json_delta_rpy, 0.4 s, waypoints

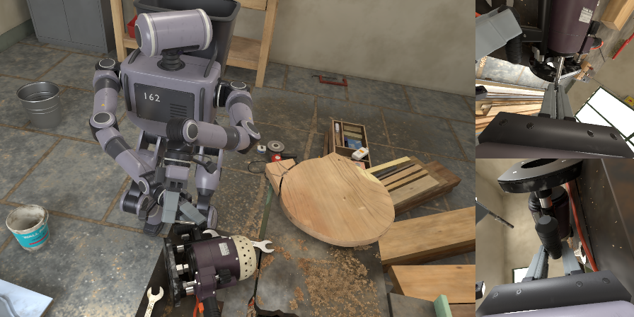R 617 254 60, 55 84 1, 1 0 -100, 29. L 692 197 158, 69 4 -73, 67 36 65, 6. Camera 1212 387 830, -75 -7 -65, -17 98 10

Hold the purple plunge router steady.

{"right": {"position": {"x": 0.3, "y": -0.1, "z": -1.6}, "rotation": {"roll": -0.5, "pitch": 0.1, "yaw": 0.0}, "grip": 0.00}, "left": {"position": {"x": 32.4, "y": -73.5, "z": -20.1}, "rotation": {"roll": -0.8, "pitch": -8.4, "yaw": -5.4}, "grip": 0.00}}
